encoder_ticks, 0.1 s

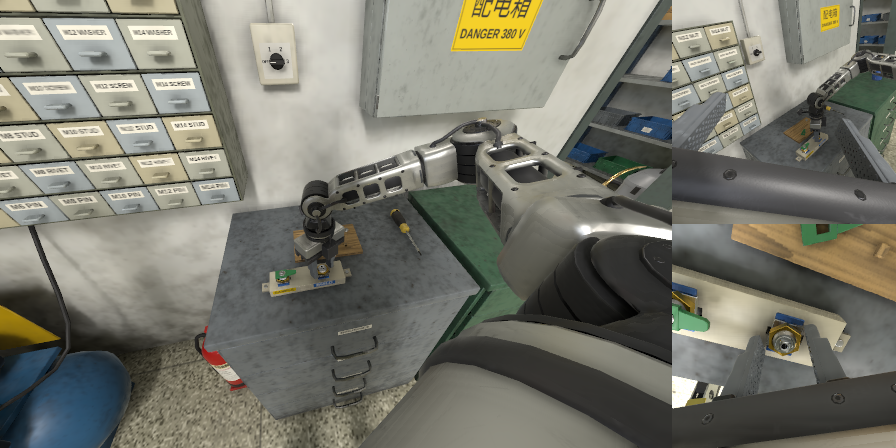R joints 88 52 -110 104 -97 70 48, 423 -243 43, 0 0 -100, 10 -100 0, 42. L joints 39 55 27 117 -55 81 -32, 331 255 511, 38 -92 -7, -87 -33 -37, 110. Torso joints 465. Base. Head -37 40. Camera 108 -51 498, 61 -46 -64, -60 -80 0
3049,2645,798,3236,943,2840,2593,42,2489,2670,2350,3380,1425,2967,1683,110,465,0,0,2048,1627,2503

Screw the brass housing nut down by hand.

3049,2645,800,3232,951,2842,2274,42,2489,2670,2351,3380,1425,2967,1682,110,465,0,0,2048,1628,2503
